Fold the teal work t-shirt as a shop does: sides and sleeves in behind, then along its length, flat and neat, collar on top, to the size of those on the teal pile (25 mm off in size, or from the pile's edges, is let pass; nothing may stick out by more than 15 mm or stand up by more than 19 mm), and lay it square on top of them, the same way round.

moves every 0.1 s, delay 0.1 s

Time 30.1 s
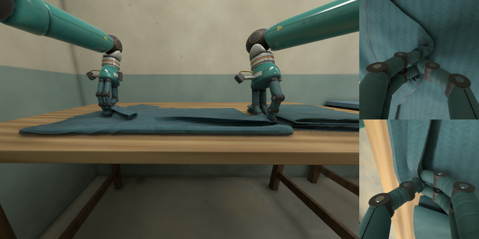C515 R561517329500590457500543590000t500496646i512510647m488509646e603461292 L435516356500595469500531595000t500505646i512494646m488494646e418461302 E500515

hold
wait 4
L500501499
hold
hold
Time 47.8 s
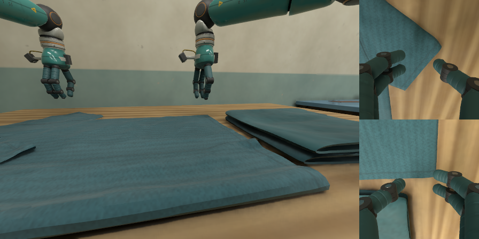C515 R518505355500600500482500598039t500472645i512528646m488527647e573454304 L392505362500600502482498598039t500529646i512473647m488473647e390454286 E500515

R500516504 L500516505499500500500
R500514502 L500514503499500500500
R500512501 L500512501499500500500
R500507500 L500507500
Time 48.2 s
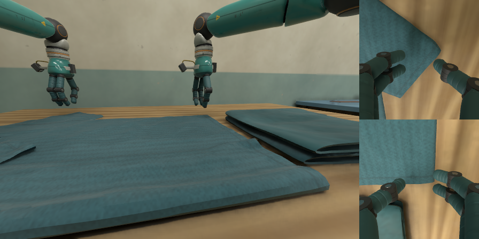C515 R518512357500600500482500598039t500472646i512528646m488528647e572458305 L392512364500600500482500598039t500529645i512473647m488473647e394457290 E500515

hold
hold
hold
R500503500 L500503500
R500506500e500499500 L500506500
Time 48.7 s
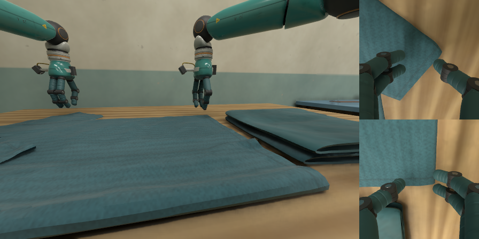C515 R518513357500600500482500598039t500472646i512528646m488528647e572459305 L392513364500600500481500598039t500529645i512473647m488473647e394458290 E500515

R500509499 L500509500
R501509498 L500510499
R501511498 L501511499
R501510499 L500510500
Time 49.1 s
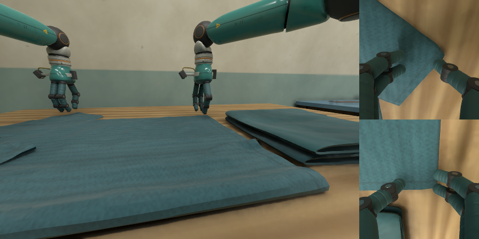C515 R519517356500600500482500598039t500472645i512528646m488528647e572459305 L392517364500600500481500598039t500529645i512473647m488473647e393460290 E500515

R500509499 L500509499
R500507499 L500507499
hold
hold
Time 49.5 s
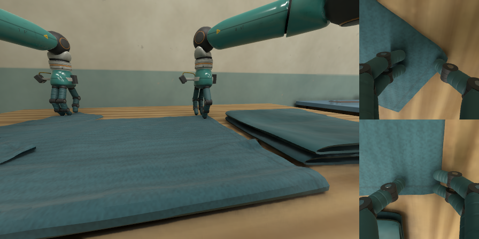C515 R519520356500600500482500598039t500472646i512528646m488528647e573461305 L392521364500600500481500598039t500529645i512473647m488473647e393462289 E500515

hold
R500501500 L500501500
R500502500 L500502500
R500503500 L500503500
R500503500 L500504500
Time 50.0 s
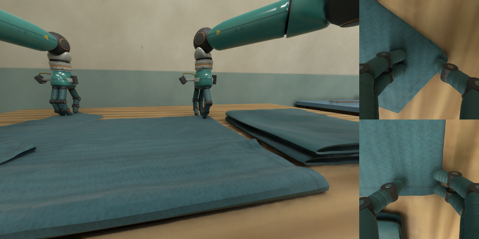C515 R519521356500600500482500598039t500472646i512528646m488528647e573462305 L392521364500600500481500598039t500529645i512473647m488473647e392462289 E500515

R500504500 L500504500
R500503500 L500503500
R500503500 L500503500
R500504500 L500504500
L500504500m500499500
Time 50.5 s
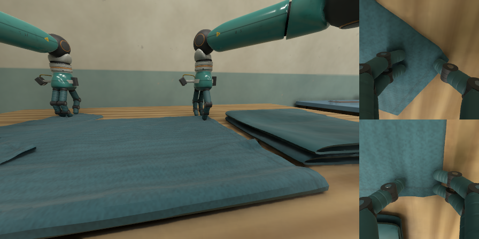C515 R519522356500600500482500598039t500472645i512528646m488527646e573462305 L392523364500600500481500598039t500529645i512473647m488473646e392463289 E500515

Rt500499500
Rm500501500
hold
Li500498500m500498501
hold
Rt500499501i500501501
Rt500504500i500496500m500496500 Lt500495500i500504501m500504501
L500504500
Rt500505500i500495500m500496500 Lt500495500
Rt500504500i500495500m500496500 Lt500495500i500505500m500505500
